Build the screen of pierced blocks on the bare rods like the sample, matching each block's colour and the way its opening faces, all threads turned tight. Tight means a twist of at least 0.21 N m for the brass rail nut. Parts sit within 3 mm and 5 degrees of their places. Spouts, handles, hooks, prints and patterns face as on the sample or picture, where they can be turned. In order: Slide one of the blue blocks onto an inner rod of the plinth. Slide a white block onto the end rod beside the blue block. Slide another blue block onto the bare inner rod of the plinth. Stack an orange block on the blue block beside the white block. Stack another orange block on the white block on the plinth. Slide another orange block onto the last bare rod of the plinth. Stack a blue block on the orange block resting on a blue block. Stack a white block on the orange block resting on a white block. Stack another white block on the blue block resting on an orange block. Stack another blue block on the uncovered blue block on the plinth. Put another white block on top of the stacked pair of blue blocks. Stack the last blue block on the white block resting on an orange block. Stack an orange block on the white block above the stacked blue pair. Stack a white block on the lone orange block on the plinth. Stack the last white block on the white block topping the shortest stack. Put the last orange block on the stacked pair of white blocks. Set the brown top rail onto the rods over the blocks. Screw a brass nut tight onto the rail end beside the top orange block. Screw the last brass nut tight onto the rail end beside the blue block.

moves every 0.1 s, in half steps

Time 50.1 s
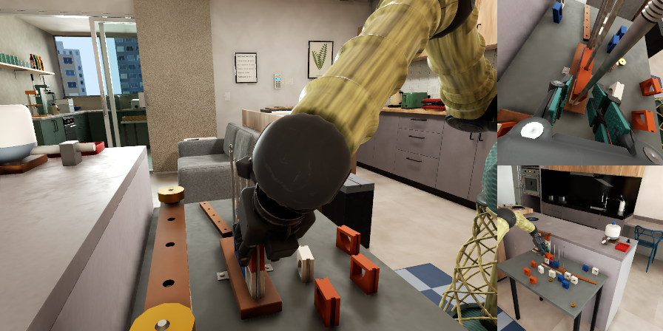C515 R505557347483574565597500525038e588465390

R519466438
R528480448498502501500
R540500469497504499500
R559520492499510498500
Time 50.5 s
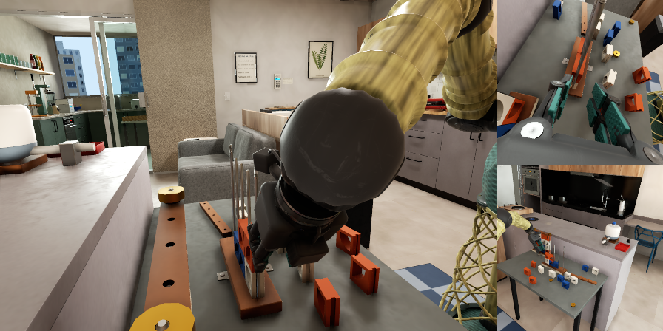C515 R512554338485575565597500522038e592467385

R580538505500514500500
R586548511501514502500
R580548513500512500500e518472502
R556540513
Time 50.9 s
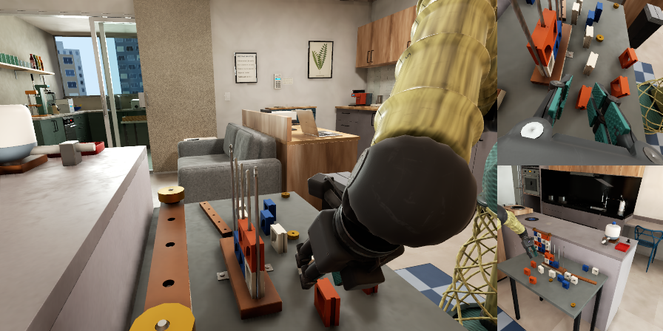C515 R529564340490574566599501514038e597461384

R531526511
R515512505
hold
R500502500500502500500
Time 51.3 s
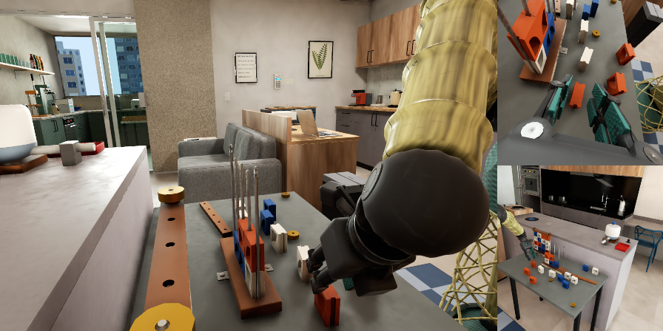C515 R532566341491575566599501513038e598460384

hold
hold
R501512502
R499526503
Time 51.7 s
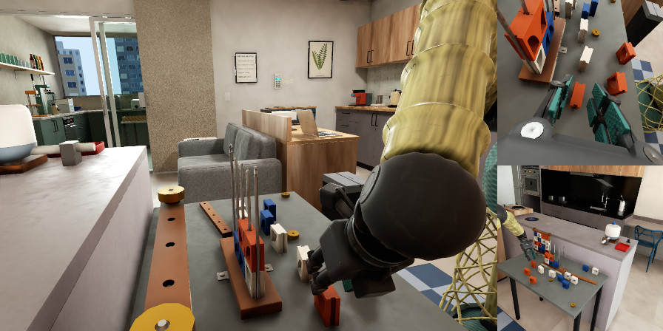C515 R532568341491575566599501513038e598460384

R498542501
R499550498
R502542499
R503528501500500500475
